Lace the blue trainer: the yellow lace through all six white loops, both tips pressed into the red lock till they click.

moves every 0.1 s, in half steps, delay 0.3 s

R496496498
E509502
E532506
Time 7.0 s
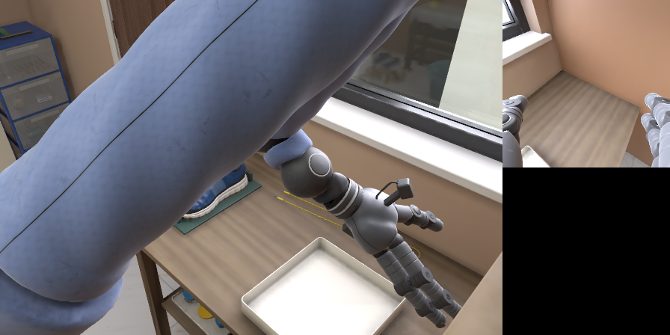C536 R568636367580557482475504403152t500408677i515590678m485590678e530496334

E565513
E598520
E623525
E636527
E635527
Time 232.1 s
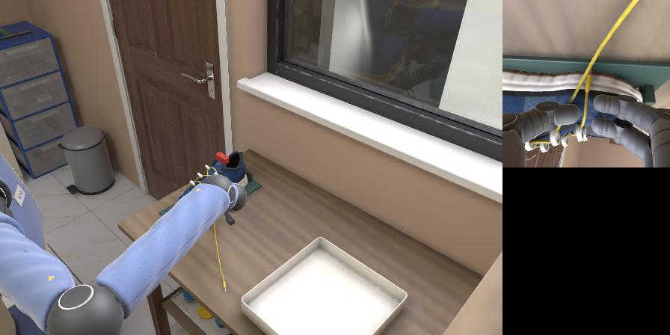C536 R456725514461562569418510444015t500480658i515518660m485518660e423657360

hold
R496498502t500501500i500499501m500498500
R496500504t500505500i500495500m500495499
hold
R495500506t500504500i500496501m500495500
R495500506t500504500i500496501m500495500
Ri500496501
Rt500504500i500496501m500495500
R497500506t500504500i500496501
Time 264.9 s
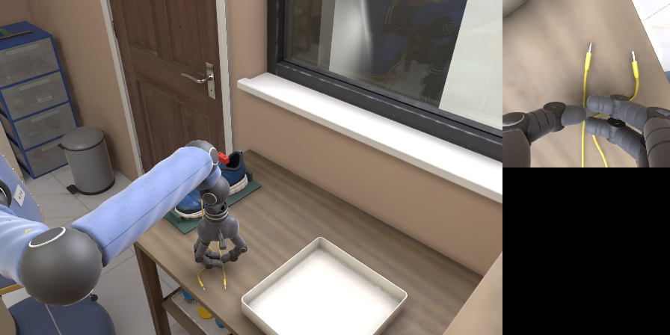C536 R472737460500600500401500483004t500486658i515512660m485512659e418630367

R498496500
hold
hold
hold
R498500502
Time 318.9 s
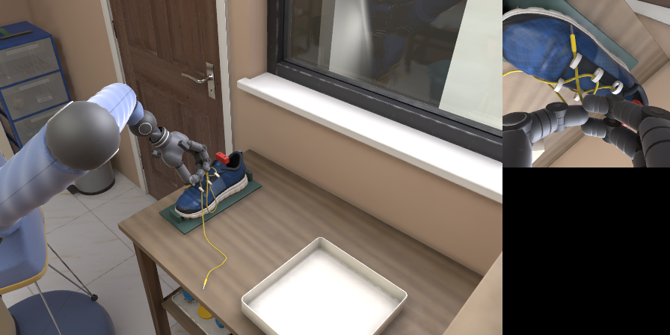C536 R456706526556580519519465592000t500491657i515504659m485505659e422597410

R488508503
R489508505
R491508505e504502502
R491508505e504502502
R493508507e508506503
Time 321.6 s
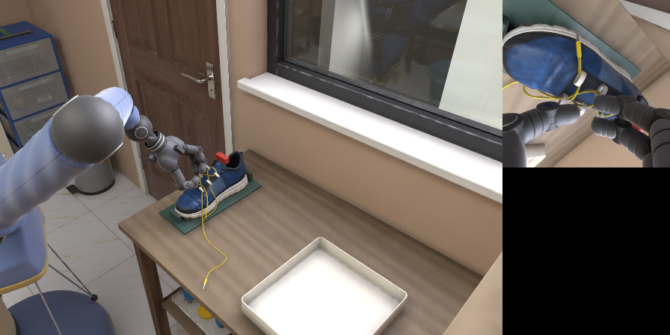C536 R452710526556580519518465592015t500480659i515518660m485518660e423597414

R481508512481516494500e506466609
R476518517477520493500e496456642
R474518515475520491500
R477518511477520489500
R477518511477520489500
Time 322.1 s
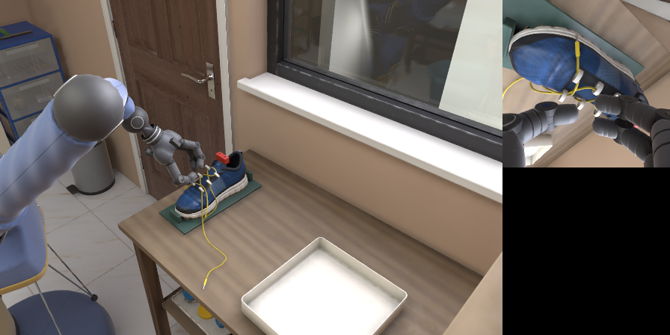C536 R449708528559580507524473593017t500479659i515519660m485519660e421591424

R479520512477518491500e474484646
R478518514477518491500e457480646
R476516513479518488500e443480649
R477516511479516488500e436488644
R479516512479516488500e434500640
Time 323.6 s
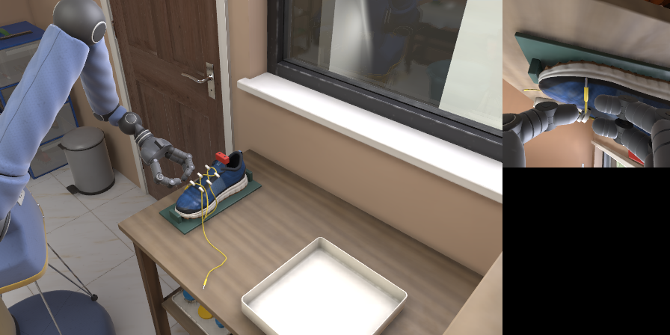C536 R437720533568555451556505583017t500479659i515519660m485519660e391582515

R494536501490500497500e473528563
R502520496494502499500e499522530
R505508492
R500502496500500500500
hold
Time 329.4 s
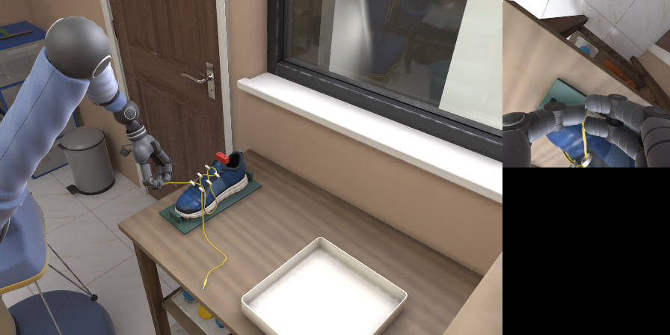C536 R418721533529594485521509597000t500488659i515508660m485508660e409577458

R437472537498480532500e517514494
R437472539500480532500e519516496
R435472539502478532500e521518496
R435472537502478532500e524520499
R435472539504478533500e528524501
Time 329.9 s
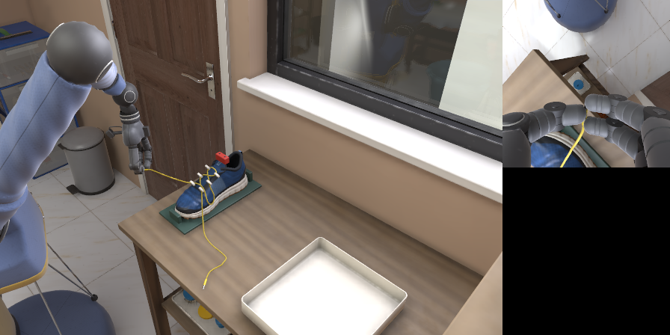C536 R401714543503599486498514599000t500488659i515508660m485508660e411578454

R435474539507480531500e532530502
R437474537507480531500e532532502
R448478530505484527500
R461484522504488519500
R478492514503494510500
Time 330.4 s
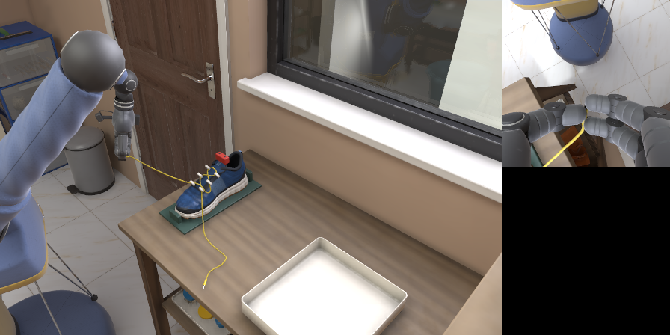C536 R383706553478597488476506597000t500488659i515508660m485508660e416583455

R491498505
hold
hold
hold
hold
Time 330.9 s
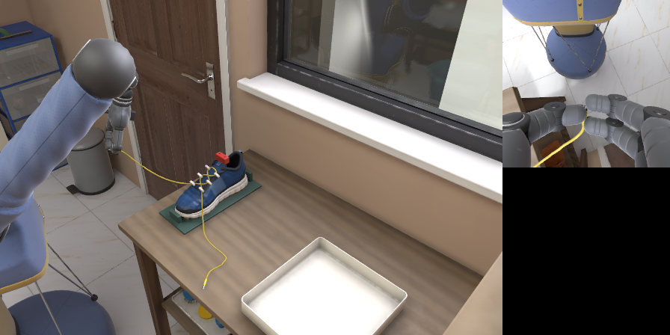C536 R376704557468594489468500595000t500488659i515508660m485508660e421587456

R496500502
hold
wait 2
R509518473509476495500
R520538444515452490500
R524544432517444488500e481480458
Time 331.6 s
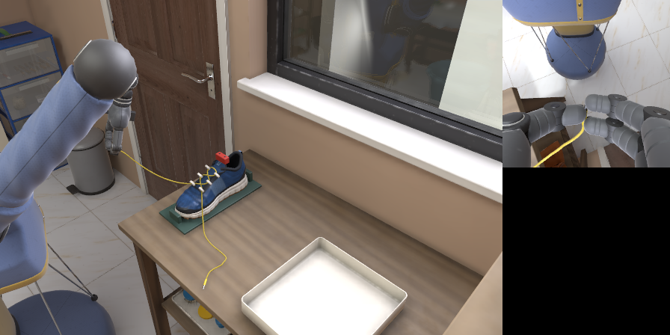C536 R376704557468594489468500595000t500488659i515508660m485508660e421587456

R522544432515442488500
R521544434511442487500
R523544434510442485500e488490466
R525544434510442485500e488492464
R526542432508442487500e494498463
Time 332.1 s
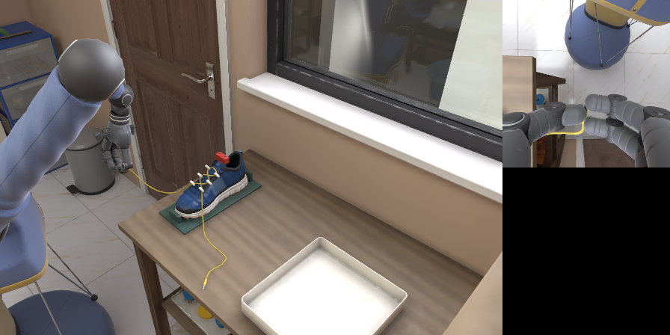C536 R382715541481598490430493571000t500488659i515508660m485508660e418584447

R530540433505442491500e503508458
R537536436505442492500e510518447
R541532438507446495500e514528429
R545528437506448497500e515534417
R548528435506446499500e516540409
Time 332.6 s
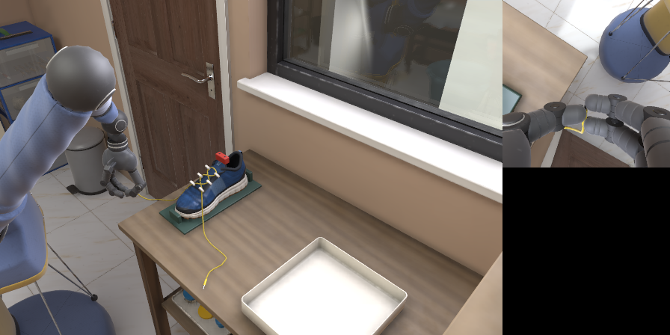C536 R391727523496600493403497522000t500488659i515508660m485508660e416584436

R547526437506448499500e512544409
R547524439504454498500e519560404
R547520437504458498500e519576400
R548516435502462498500e507566402
R546512435500466498500t500513490i500492495e496552413
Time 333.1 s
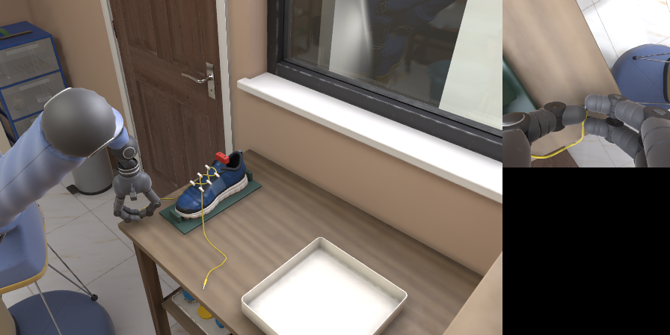C536 R405736505499600499404499473000t500488659i515508660m485508660e420593414

R536506448498472498500e498554427
R527502461498480498500e506558442
R514500479498490498500e508540467
R505498494e505516491
hold
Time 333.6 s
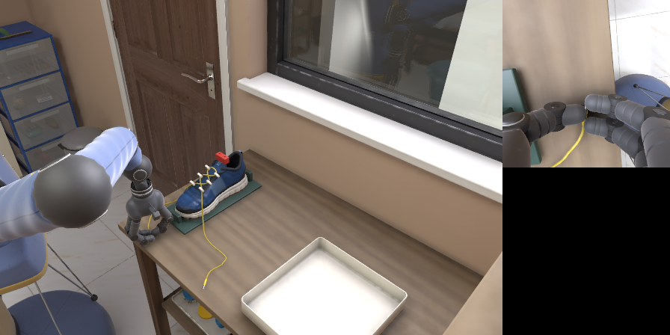C536 R417740489499600501417500444000t500489659i515508660m485508660e421610388

hold
hold
hold
hold
R498496500
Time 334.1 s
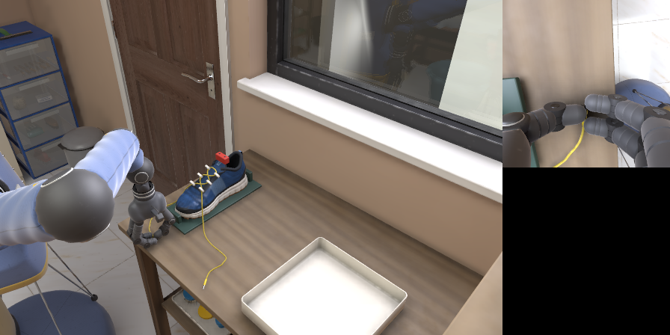C536 R418740487500600500419500442000t500489659i515508660m485508660e422615385

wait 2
R498498502
hold
Rt500507495i500495498m500494497
Rt500501500i500499500m500499500
Rt500499500i500501500m500501500
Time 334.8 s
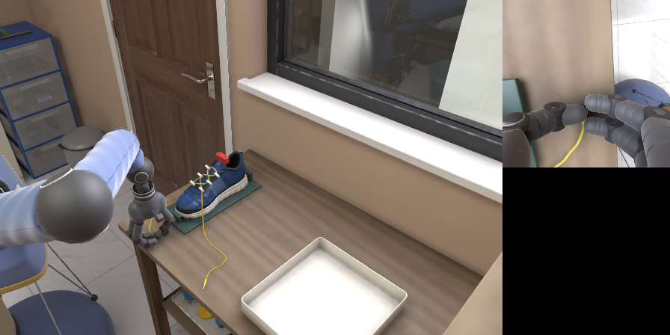C536 R418740487500600500419500442000t500489659i515508660m485508660e422615384

Rt500497500i500503500m500503500
Rt500496500i500504500m500504500
Rt500493500i500509500m500508500
Rt500493500i500510500m500510500
Ri500508499
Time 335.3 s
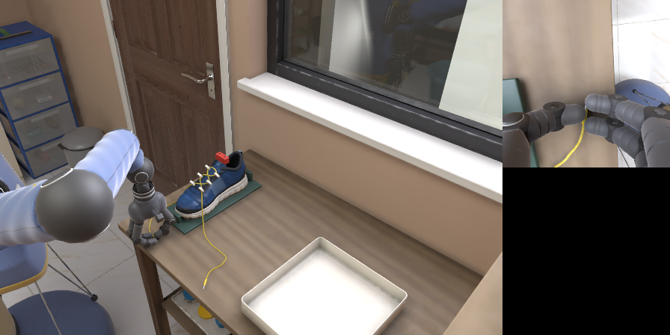C536 R418740487500600500419500442000t500487659i515508661m485509661e422615385

Rm500504500
hold
hold
hold
hold
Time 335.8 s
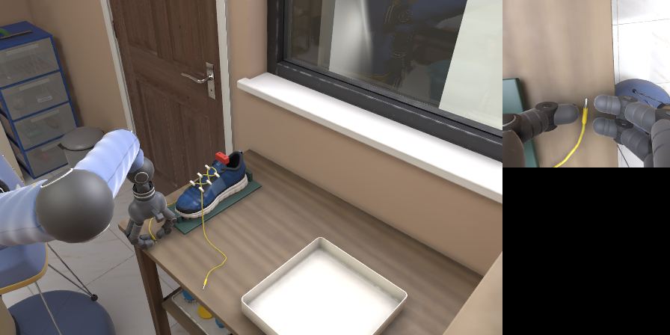C536 R418740487500600500419500442018t500479659i515519660m485519661e422615385

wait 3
R483476522
R469458543
R466466549
R473482539e502476538
R486492521500500500500
hold
R498498500
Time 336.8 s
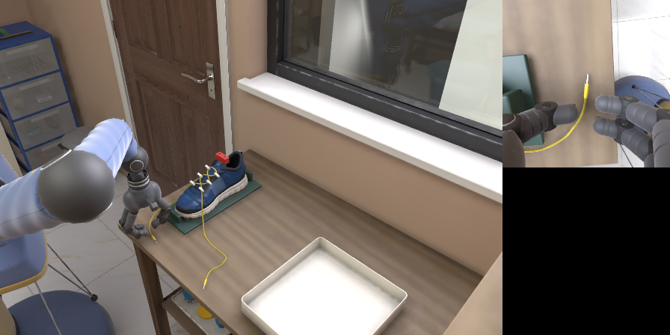C536 R413734494500600500419500442018t500479659i515520660m485519661e422609392

hold
R498500502500502500500
R502510498500512500500
R505520494500522500500
R505520492500522500500
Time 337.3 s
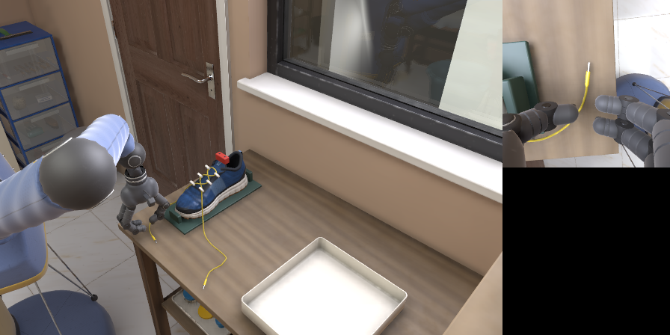C536 R412734496500600500419500442018t500479659i515520660m485519661e422606395

R503514494500518500500e515532488
R500506498e513526489
Re505514492
hold
hold
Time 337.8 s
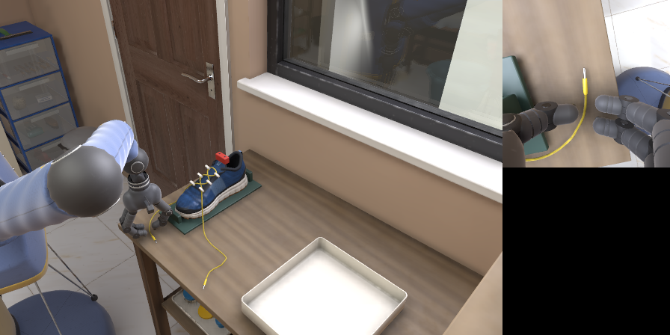C536 R413738495500600500411500455018t500479659i515520660m485519661e425611394

hold
R498500502
R500504502
R500504502500502498500
R498504500
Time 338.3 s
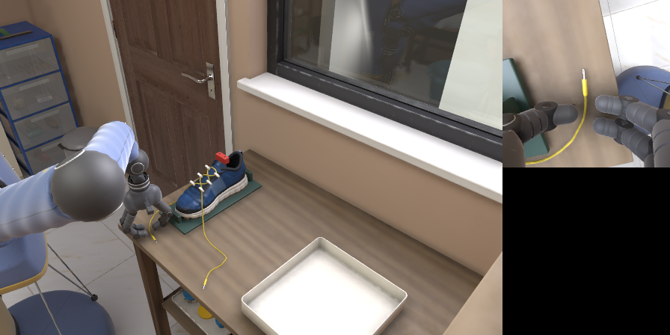C536 R413738495500600500410500456018t500479659i515520660m485519661e425612394

R496504500
R498504500
R498504502
R498504502
R498504502
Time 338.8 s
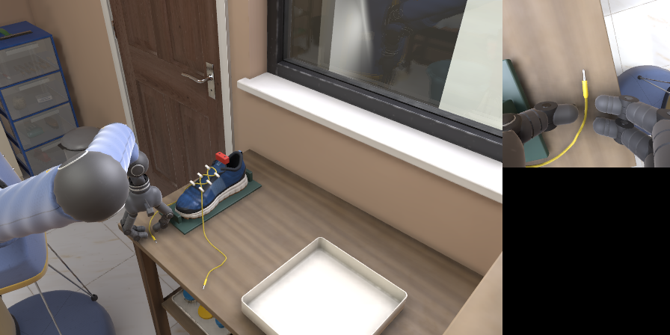C536 R414740495500600500410500457018t500479659i515520660m485519661e426613394

R498498500
hold
hold
hold
R498498502
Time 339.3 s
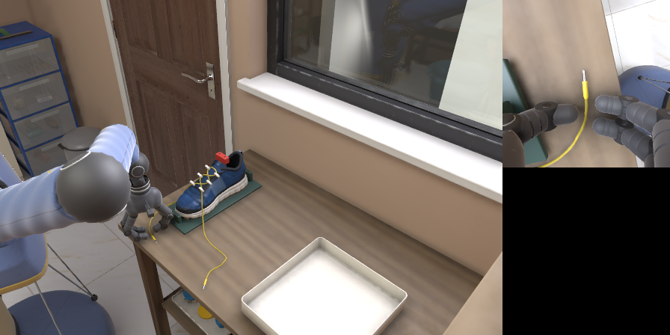C536 R414741495500600500410500457018t500479659i515520660m485519660e427614395

hold
Rt500507500i500495501m500495500
hold
Ri500495500m500495500
Rt500504500i500495500m500495500
R498500502t500503500i500495500m500495500
Rt500503500i500495500m500495500
Rt500504500i500495500m500495500
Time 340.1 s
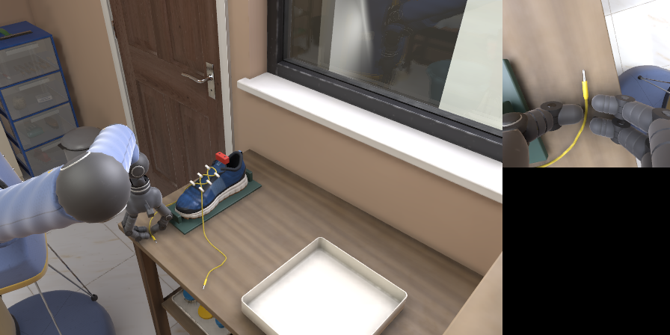C536 R414741495500600500410500457007t500485659i515515660m485515660e427614395

Rt500504500i500495500m500496500
Rt500501499i500498499m500498499
Rt500504497i500496498m500496498
Rt500506496i500495497m500494497
hold
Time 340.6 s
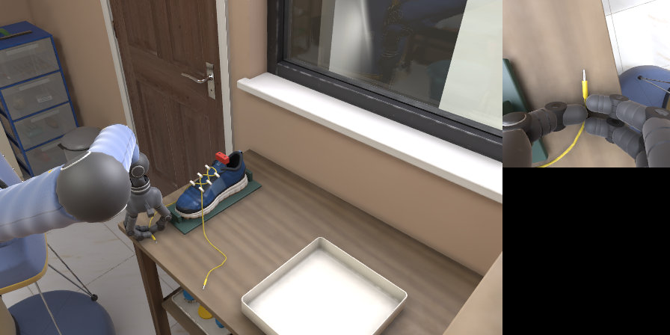C536 R414741495500600500410501457000t500490659i515508660m485508660e427614395

R498498500
Ri500496498
R498500500
hold
hold
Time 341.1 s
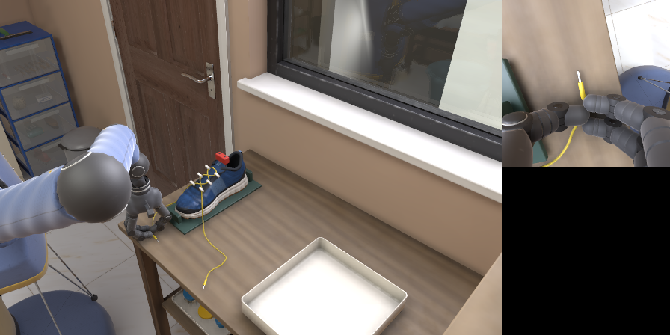C536 R414741495500600500410500457000t500492657i515506659m485506659e427614395

R498500502
hold
hold
hold
hold
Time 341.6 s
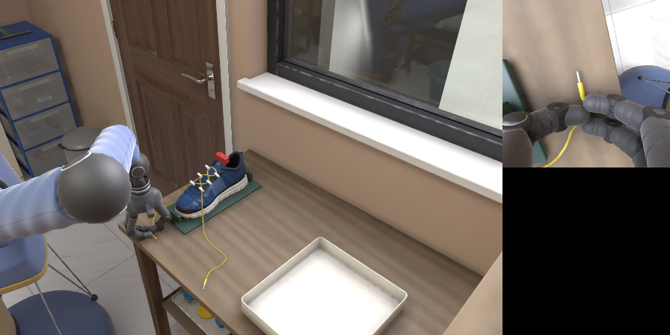C536 R414741495500600500410500457000t500492657i515506659m485506659e427614395

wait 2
R498490500
R498482496
R501468492t500506497
R503454490
R509440493500502500500e470484462
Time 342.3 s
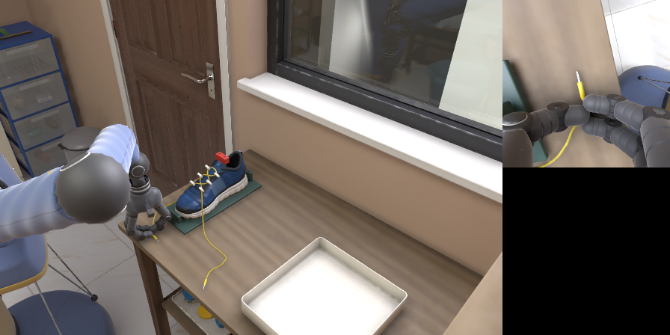C536 R414740495500600500410500457000t500492657i515506659m485506659e427614394

R514434500502506502500i500495498e468486464
R519436528508512505500e480490482
R521444561511520505500m500495497
R523450579511524505500
R521454583513524508500
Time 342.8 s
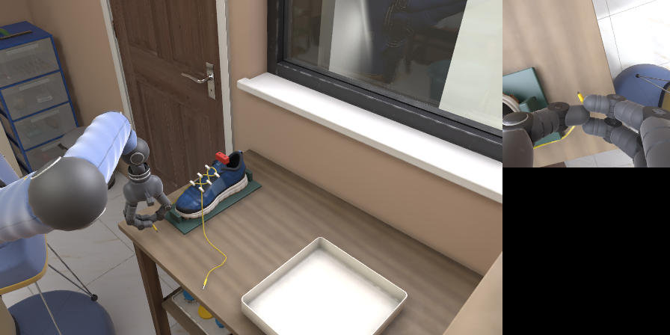C536 R417726494499600502408500460000t500493658i515506659m485506660e420610387

R521456583515524508500e512500521
R521456581515524508500e511498523
R519456581513524508500
R521456583515524510500
R521458583515524510500
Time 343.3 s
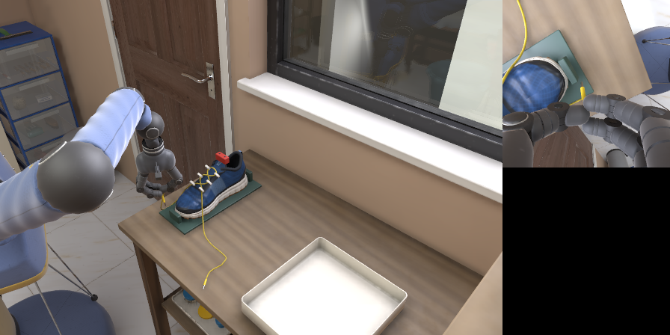C536 R423714515495599514402497481000t500492658i515506659m485506659e422607393

R521456583515524510500e517506528
R521456583513522511500e517504530
R521456583513522511500e519510530
R523456583513524511500e521514530
R530456576513522511500e521514527
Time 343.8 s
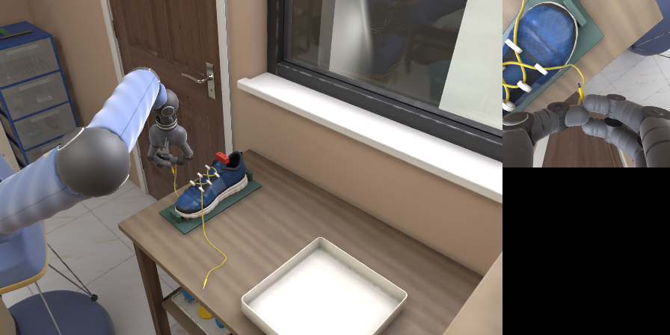C536 R429702538490596527401489503000t500492658i515506659m485506659e426606403

R548456556513520511500e519516514
R565462529511516509500e514518502
R579470497e505516489
R582478473504502502500e500512482
R576484464
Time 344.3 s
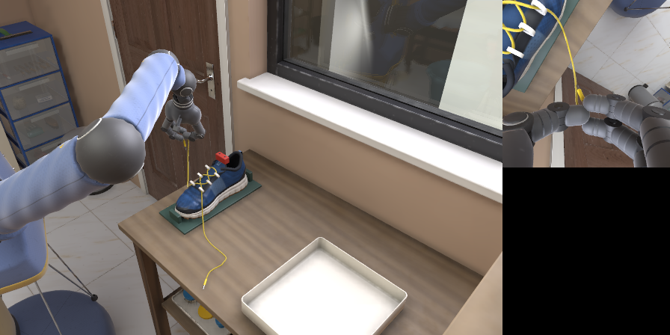C536 R440691557486591539405476521000t500492658i515506660m485506659e431607412

R568490465
R555496474
R544500481498502498500
R530502487
R517502494
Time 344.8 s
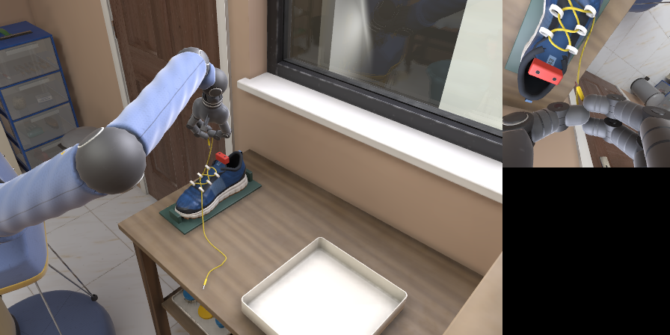C536 R461687550484589542406473522000t500492658i515506660m485506659e431610409

R506500497
R500498500
hold
hold
hold
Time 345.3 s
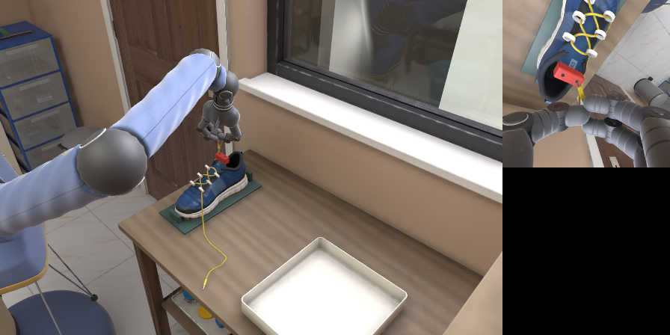C536 R467688548485590541406474523000t500492658i515506660m485506659e431611409

hold
hold
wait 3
R496500504
R495504508
R495506509
